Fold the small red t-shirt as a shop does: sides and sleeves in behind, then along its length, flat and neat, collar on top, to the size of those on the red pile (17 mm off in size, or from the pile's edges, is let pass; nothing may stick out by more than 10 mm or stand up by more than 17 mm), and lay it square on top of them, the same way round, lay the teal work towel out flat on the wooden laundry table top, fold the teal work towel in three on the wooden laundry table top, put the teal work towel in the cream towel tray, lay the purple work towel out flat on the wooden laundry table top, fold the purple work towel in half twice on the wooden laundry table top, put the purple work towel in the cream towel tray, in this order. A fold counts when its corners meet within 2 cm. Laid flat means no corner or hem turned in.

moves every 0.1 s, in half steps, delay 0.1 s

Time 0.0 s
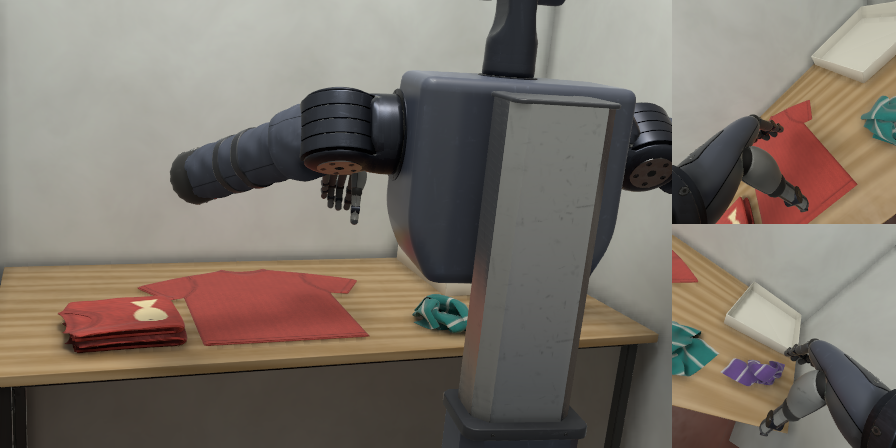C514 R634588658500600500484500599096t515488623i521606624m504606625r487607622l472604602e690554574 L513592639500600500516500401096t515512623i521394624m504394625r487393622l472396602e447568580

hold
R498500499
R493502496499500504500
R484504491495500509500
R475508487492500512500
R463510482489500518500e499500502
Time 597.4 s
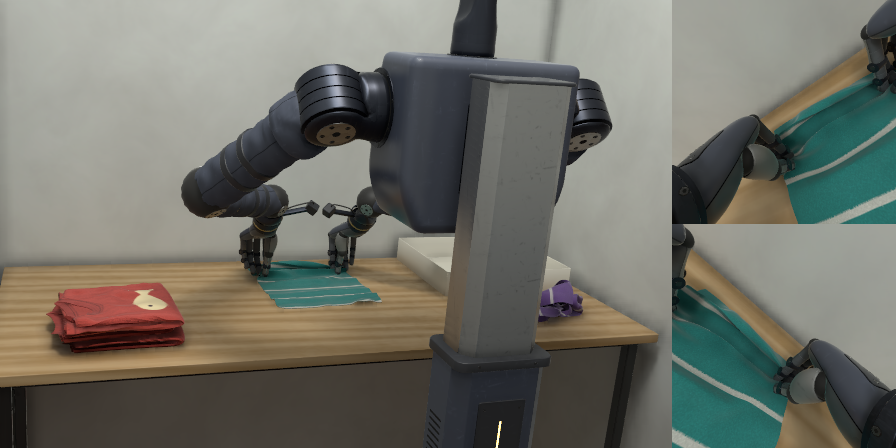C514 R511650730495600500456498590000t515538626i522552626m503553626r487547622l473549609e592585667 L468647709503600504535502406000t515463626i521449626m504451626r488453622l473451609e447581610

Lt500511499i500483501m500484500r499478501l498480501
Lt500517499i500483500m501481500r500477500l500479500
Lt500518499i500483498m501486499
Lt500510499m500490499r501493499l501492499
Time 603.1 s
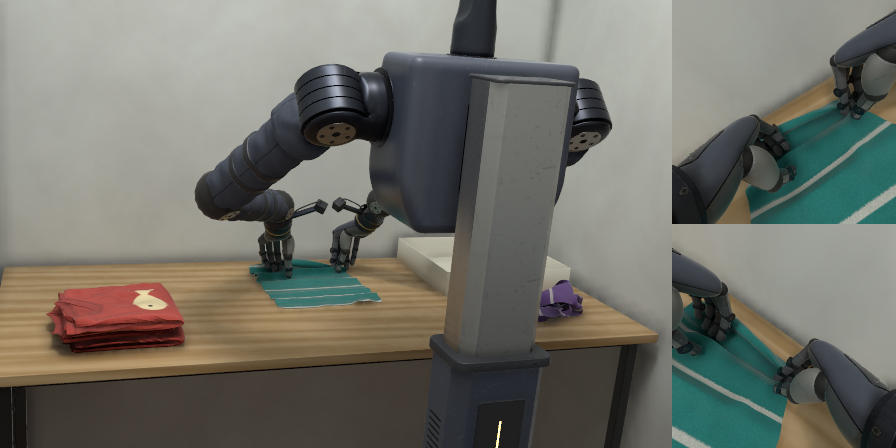C514 R512648730484598494456498590000t515538626i522552626m503553626r487547622l473549609e597586667 L481649716519598508526503403024t515472624i521433625m504434625r488433622l472430609e452583615

hold
Lt500494500i500504500m500505500r500505500l500505500
hold
Lm500505500r500505500l500505500
Lt500495500i500504500m500505500r500505500l501505500
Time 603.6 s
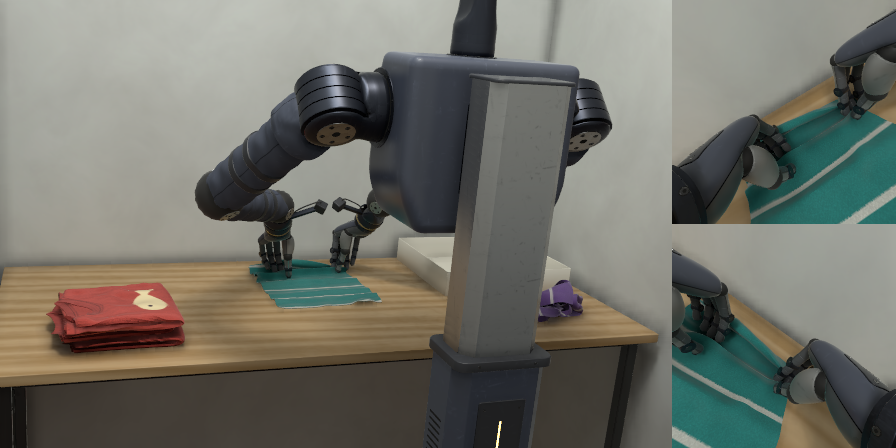C514 R512648730484598494456498590000t515538626i522552626m503553626r487547622l473549609e597586667 L481649716519598508526503403015t515468624i521437625m504438625r488437622l472435609e452583615

Lt500496500m500505500r500505500l501505500
Lt500496500i500504500m500505500r500505500l500505500
Lt500495500i500504500m500505500r500505500l500505500
Li500504500m500505500r500505500l500505500
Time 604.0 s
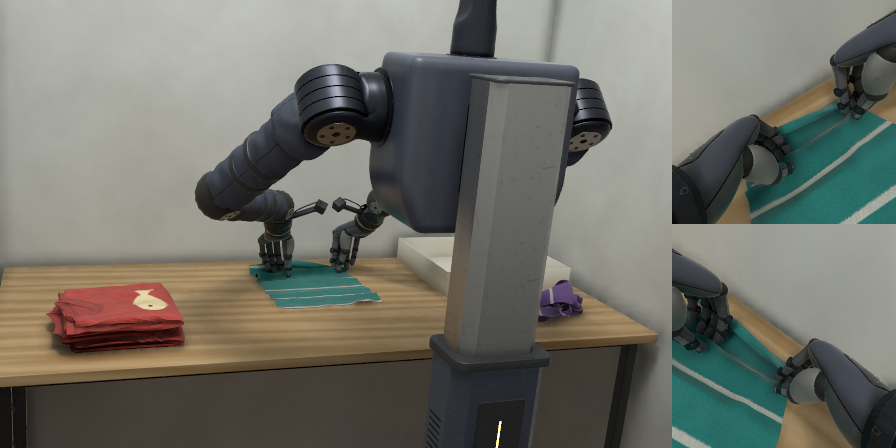C514 R512648730484598494456498590000t515538626i522552626m503553626r487547622l473549609e597586667 L481649716519598508526503403005t515463625i521441625m504444625r488444622l472442609e452583615

Lt500495500i500504500m500505500r500505500l500505500
Lt500495500i500504500m500505500r500505500l500505500
Lt500494500i500505500m500505500r500506500l500505500
Lt500493499i500506500m500506499l500505500
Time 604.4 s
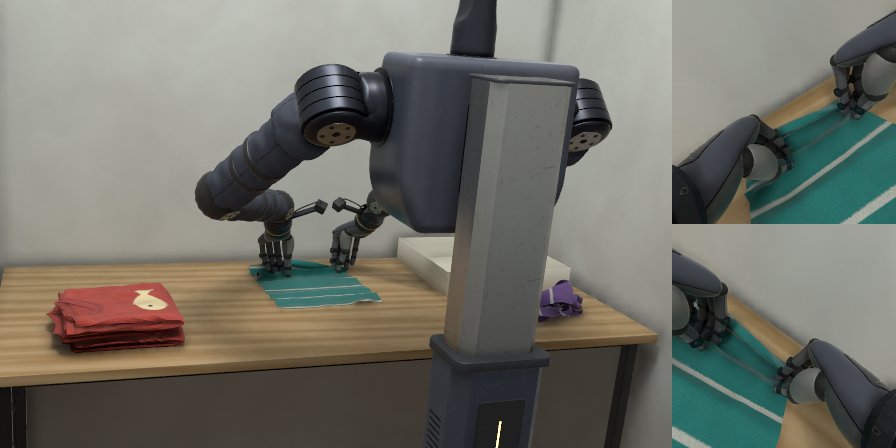C514 R512648730484598494456498590000t515538626i522552626m503553626r487547622l473549609e597586667 L481649716519598508526503403000t515461625i521444626m504448626r488449622l472447609e452583615

Lt500497499i500507499
Li500509498m501503498
Lt501491497i500505498m501504498
Lt501485496i499507498m501504498
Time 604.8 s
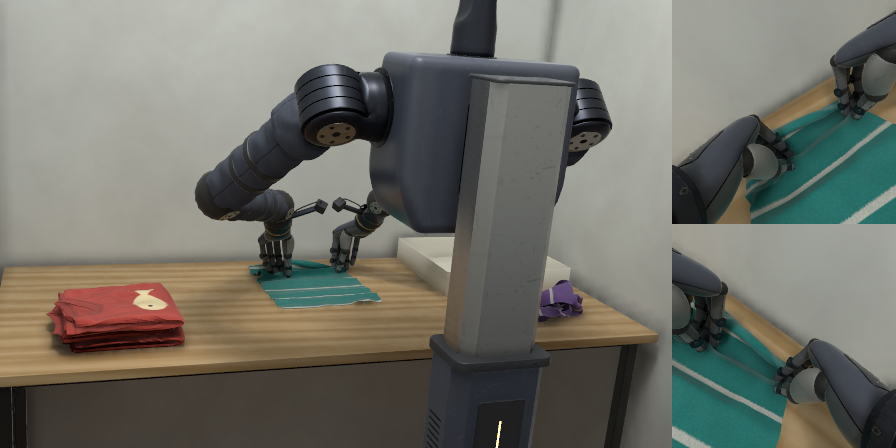C514 R512648730484598494456498590000t515538626i522552626m503553626r487547622l473549609e597586667 L481649716519598508526503403000t515463626i522447626m504450626r488453622l472451609e452583615

Lt501480494i499508497m500506498
Lt501479493
Li499509496
Lm501506497
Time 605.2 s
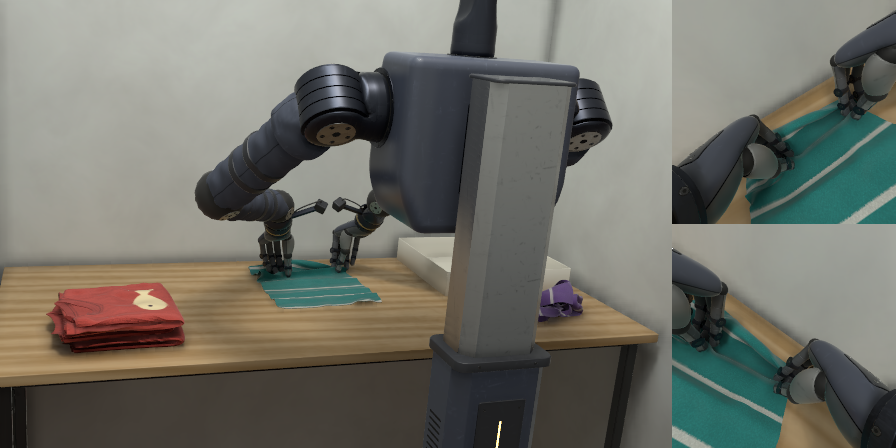C514 R512648730484598494456498590000t515538626i522552626m503553626r487547622l473549609e597586667 L481649716519598508526503403000t515462626i522447626m503451627r488453622l472451609e452583615

hold
hold
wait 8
R501496498 L501496498
R502490494502500501500 L502490494502500501500
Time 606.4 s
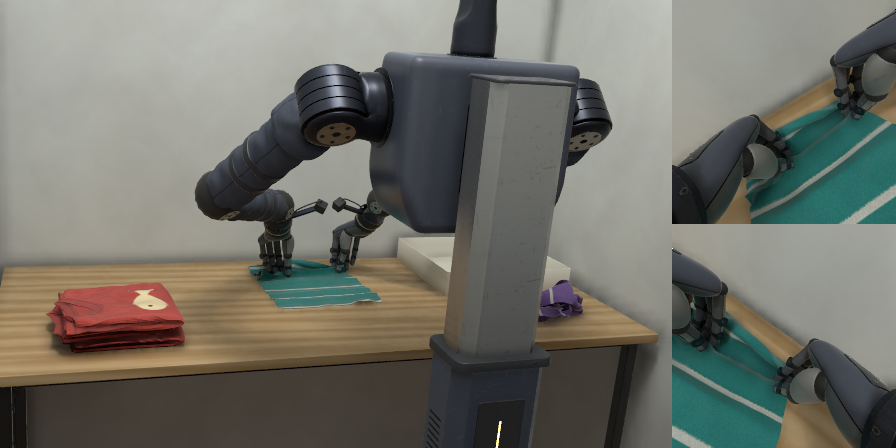C514 R512648730484598494456498590000t515538626i522552626m503553626r487547622l473549609e597586667 L481649716519598508526503403000t515461626i521446626m503450627r488453622l472451609e452583614

R503480488505500504500 L505480491506500502500
R507472481509500505500 L506470487508500502500
R510466478511500505500 L507464481510500503500e475494477
R510466478511500505500e540506498 L508464477510500503500
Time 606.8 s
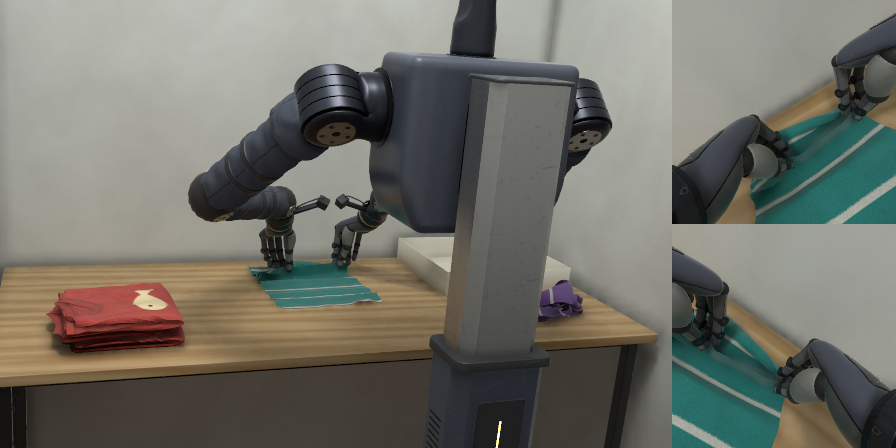C514 R513644727481598499456492590000t515538626i522552626m503553626r487547622l473549609e601587666 L482644714518598512526508404000t515461626i521446626m503450627r488453622l472451609e450583612

R508468477509500505500 L508466477510500503500
R509468475509500505500 L508468477510500503500
R511470474509500506500 L511468474512500501500
R512472472509500506500 L512470472512500501500
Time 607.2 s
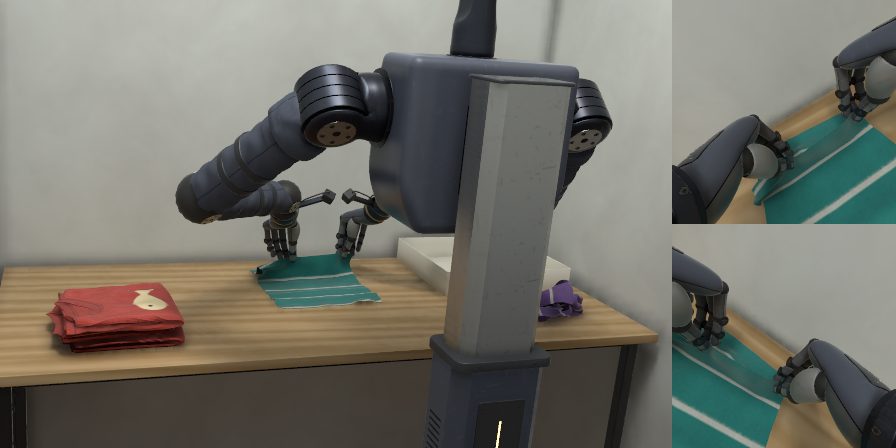C514 R515636722478597507457484589000t515538626i522552626m503553626r487547622l473549609e609589665 L484637709516597520526516405000t515461626i521446626m503450627r488453622l472451609e445583606

R512474470511500505500 L512474470512500503500
R511476468511500505500 L512474470512500503500
R513480468509500505500 L511478468512500503500
R512482470509498505500 L512482470510500503500
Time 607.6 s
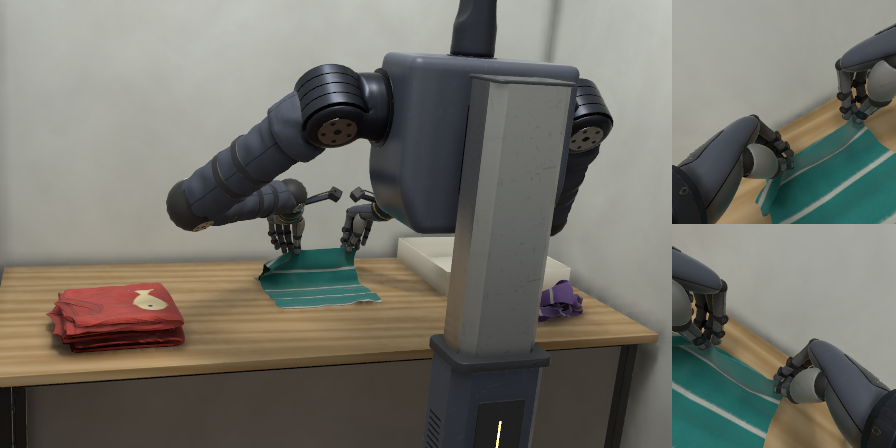C514 R517630715473595515458474587000t515538626i522552626m503553626r487547622l473549609e618592661 L487630702514594530525526407000t515461626i521446626m503450627r488453622l472451609e442585597

R508488477 L508486477506500502500
R506492487504500501500 L506492485504500501500
R504498495 L504498493
hold
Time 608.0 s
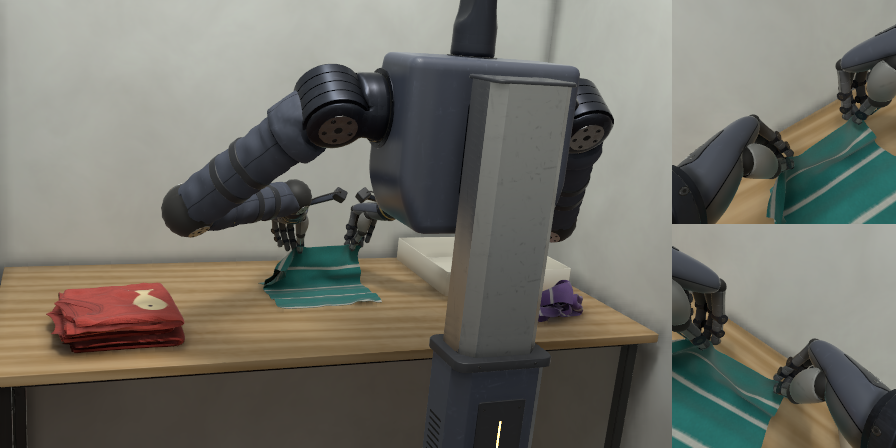C514 R519628712472594518458471586000t515538626i522552626m503553626r487547622l473549609e621594659 L488628699513593533525529408000t515461626i521446626m503450627r488453622l472451609e441586594

hold
hold
hold
hold
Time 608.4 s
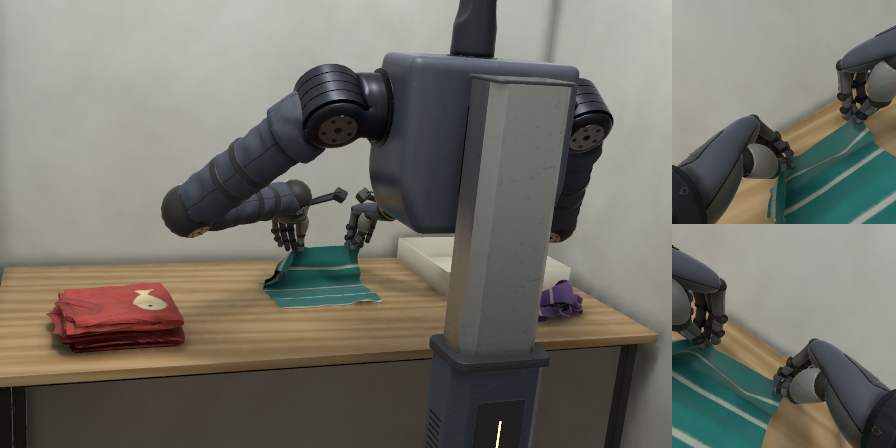C514 R519628712472594518458471586000t515538626i522552626m503553626r487547622l473549609e621594659 L488628699513594533525529408000t515461626i521446626m503450627r488453622l472451609e441586594

hold
R502500494502500501500 L502500494502500501500
R504500486503500503500 L506500487504500501500
R509500475507500504500 L509500475508500502500
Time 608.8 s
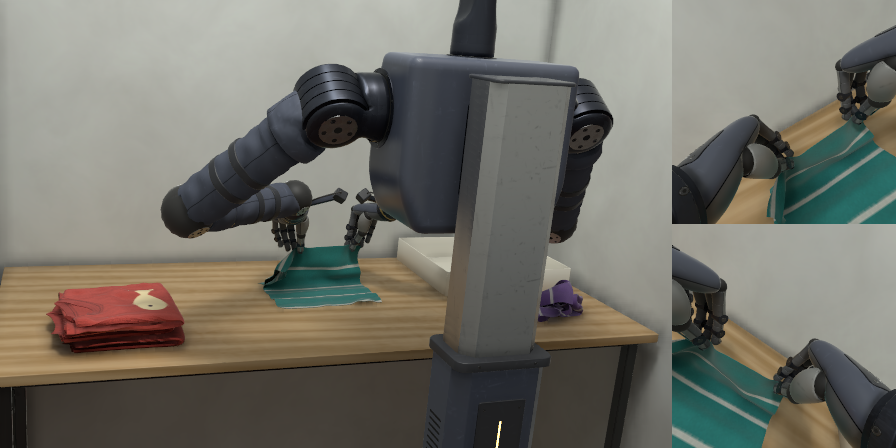C514 R519628711471594519458469586000t515538626i522552626m503553626r487547622l473549609e621594658 L489628698512593534525531408000t515461626i521447626m503450627r488453622l472451609e441587592

R513500466509500505500 L511502468510500503500
R516502463509500505500e526512474 L514502464512500503500e499510466
R516504463509500505500e526512474 L514504464512500503500
R514510464511500505500e523516469 L514510464512500503500
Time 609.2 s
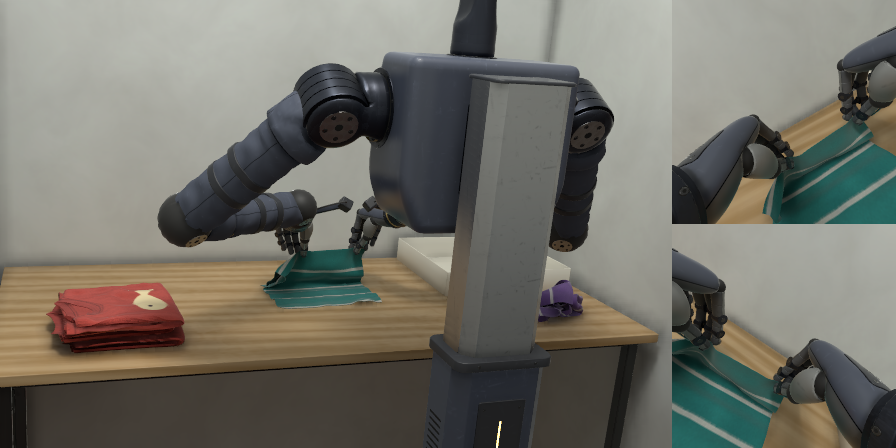C514 R522628704468591526459462583000t515538626i522552626m503553626r487547622l473549609e627597652 L491629691510590542524538411000t515461626i521447626m503450627r488453622l472451609e441589585

R514516464511500505500 L513516466510500503500
R514520464509500505500 L513518466510500503500
R513522466509500505500 L513520468510500503500
R510522470509500505500 L512524470510500503500
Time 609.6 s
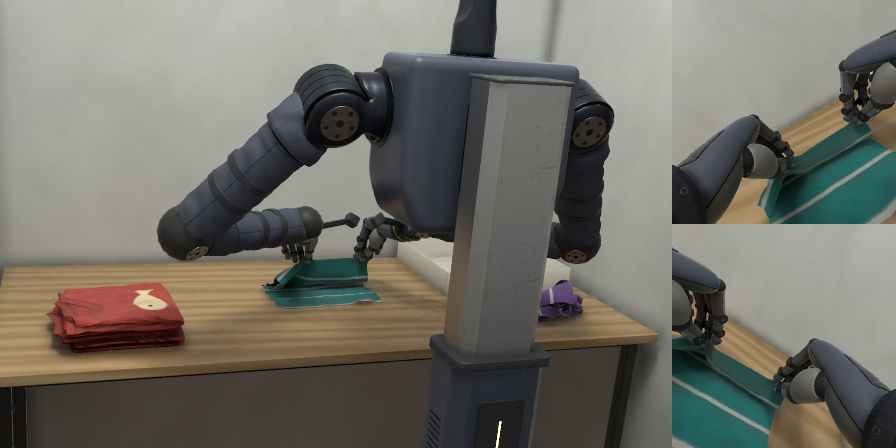C514 R525632696465588533461454580000t515538626i522552626m503553626r487547622l473549609e631602644 L494632683509587548524545414000t515461626i521447626m503450627r488453622l472451609e443593577

R510522472507500504500 L511524474510500503500
R508518479505500504500 L508518479
R506514487 L504512486504500501500
R504508495502500501500
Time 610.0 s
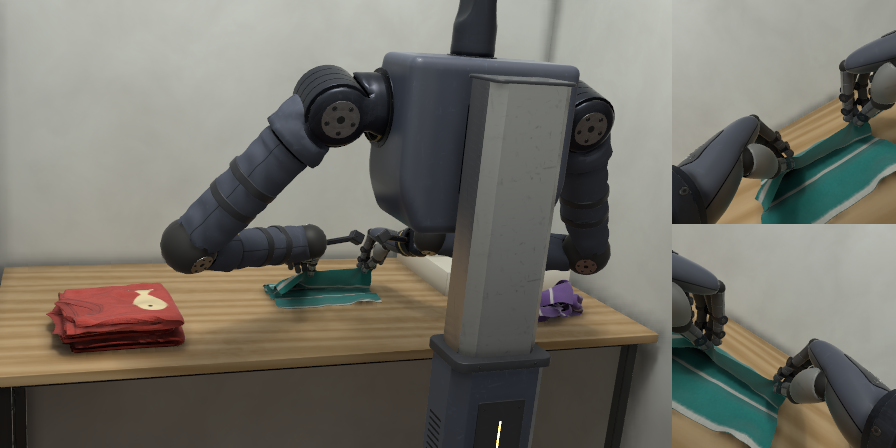C514 R527636692463585536462450578000t515538626i522552626m503553626r487547622l473549609e633604638 L496636679507585553523550416000t515461626i521447626m503450627r488453622l472451609e446596572

hold
hold
hold
R501502496 L501502496
R503504490502500501500 L505506491502500501500
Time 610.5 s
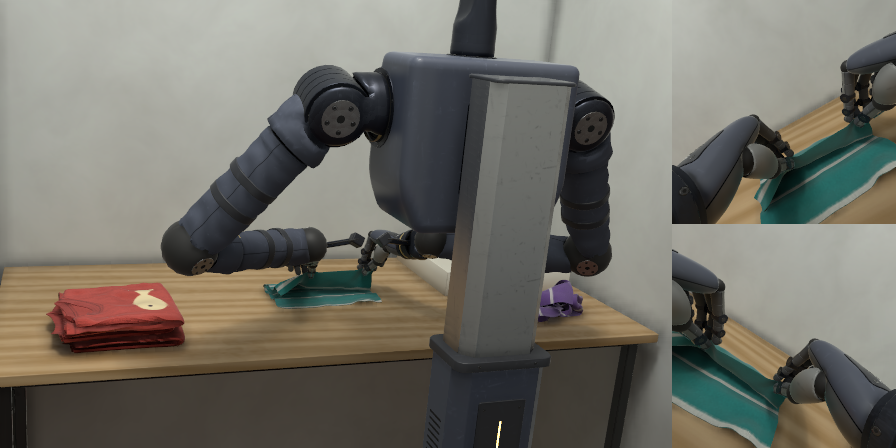C514 R527636692463585537462450578000t515538626i522552626m503553626r487547622l473549609e633604637 L495636679507585553523550417000t515461626i521447626m503450627r488453622l472451609e446596572

R506508485503500503500 L506510485504500501500
R507512481503500503500 L507512481506500502500
R508516479506500502500e509504482 L507514481506500502500
R507518481506500502500 L507518481504500501500
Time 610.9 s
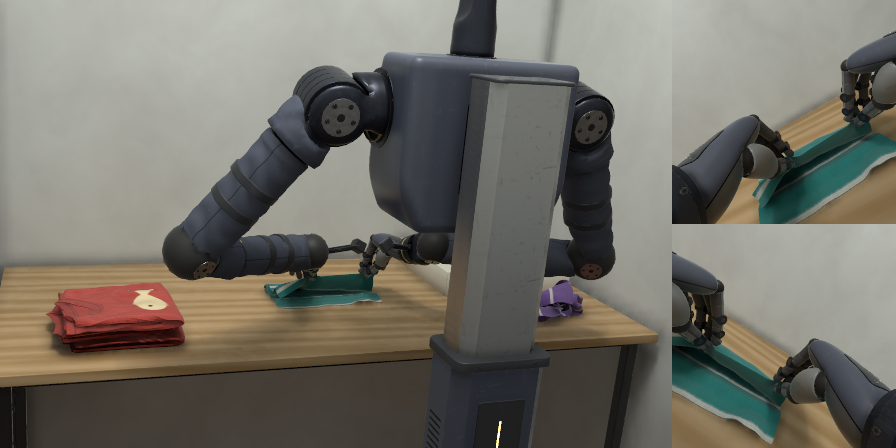C514 R528638689462584538463448577000t515538626i522552626m503553626r487547622l473549609e634605634 L497638676507583555522553418000t515461626i521447626m503450627r488453622l472451609e447598568

R507518483 L507518483
R507518483 L507518483502500501500e505504489
R507518483 L507518483e505502491
R506518485 L506520485
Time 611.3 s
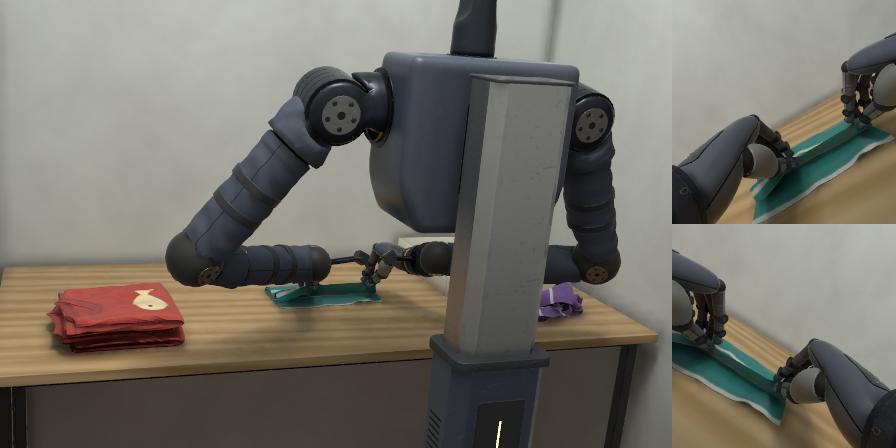C514 R529642685461583540463446575000t515538626i522552626m503553626r487547622l473549609e636606629 L498642672506582557522555419000t515461626i521447626m503450627r488453622l472451609e449599564

R503516488 L505516491
R502512494 L502512494
hold
hold
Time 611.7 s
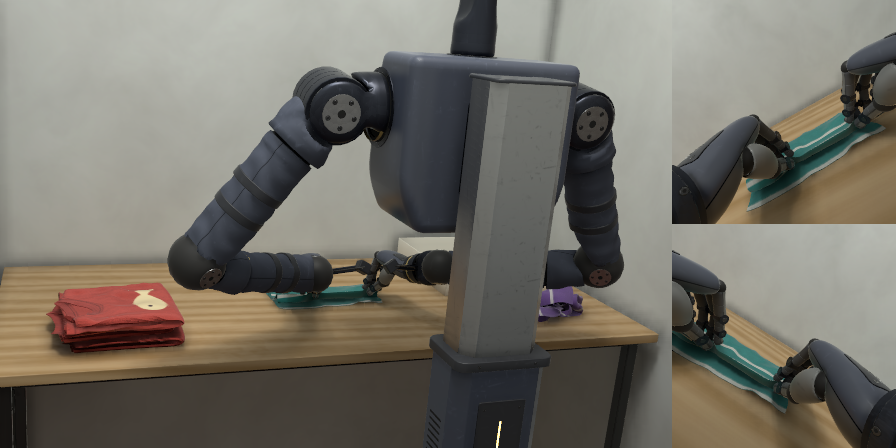C514 R530645683461583540463446575000t515538626i522552626m503553626r487547622l473549609e636607628 L499645670506582557522555419000t515461626i521447626m503450627r488453622l472451609e450600563

hold
R503504497496500499500t501516495i498492497m501497498r500503501l499502501 L501504496494500498500t501484495i499507498m501503498r499498500l500497501
R504506495489500495500t500501498i499505500m500508499r500509500l498509501 L502506494488500497500t501499498i500495500m500491499r499492500l498488502
R504502495484500491500t500485499i499518501m500520500r499527502l498523501 L502502494483500495500t500516499i500482500m500481500r498473502l499477501
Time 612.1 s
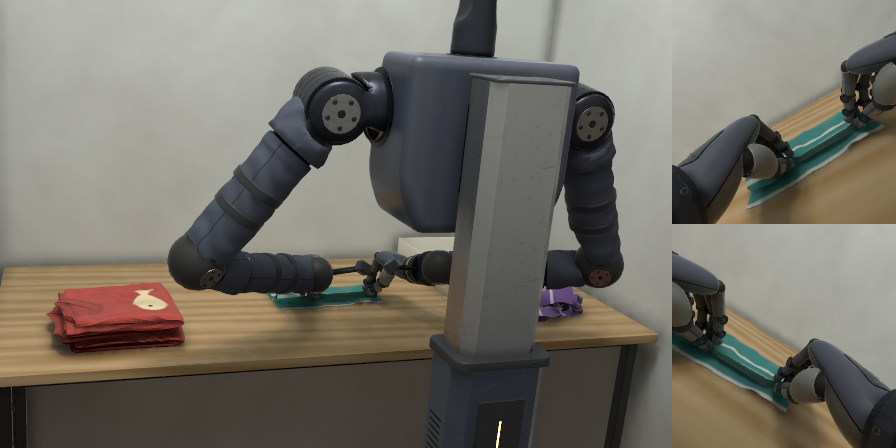C514 R530646682461583539463447576000t515538626i522552626m503553626r487547622l472549609e636607628 L499646670507583556522553418000t515461626i521446626m504450627r488452622l472451609e450599563

R504498495482500491500t500479499i500521500m500516499r499525500l500526500 L502498494479500494500t500522499i500478499m500479500r499472501l500477500
R504498495480500490500t500480500i500519499m501515500r501517499l501518499 L502496494479500494500i500482499m500485499r501481499
R502496494478500490500r501508498l502508499 L502496492477500494500i500492499m500490499l502492499
R502496494478500490500m500505500l501503499 L503496490477500494500l501495499
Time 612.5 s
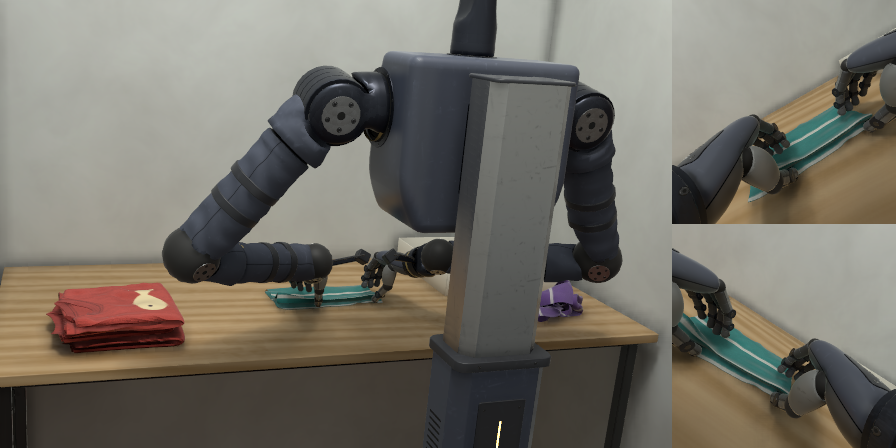C514 R531646681468591526460462583039t515519625i521574626m504573625r487574622l472576610e636605634 L500646668510590542525538411040t515481625i521425625m504428625r487424622l471425610e446596568

R502498492480500488500r500502500 L503498490476502496500l501497499
R504500493480500488500 L505500491477502494500
R502500492478500490500l500501500 L502500492479500494500
R504502495478500490500e492488531 L502502494479500494500
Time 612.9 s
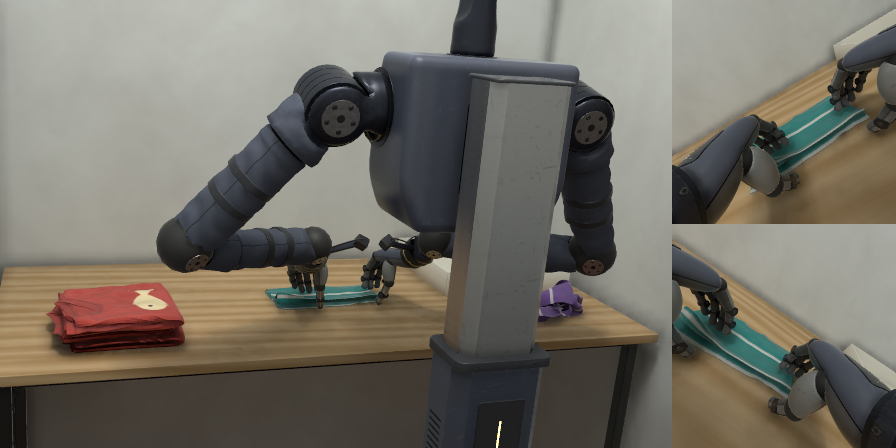C514 R532646678475596512457478588044t515517625i521576625m504577625r487577622l472578609e635603639 L500646665515596526525521406044t515483625i521424625m504424625r487423622l472421609e444594572

R501504496480500490500 L502506494477500494500
R503506497482500491500 L502506494479500494500e491488526
R501506496482500491500 L501504496483500495500
R504504495486500492500 L500504494486500496500
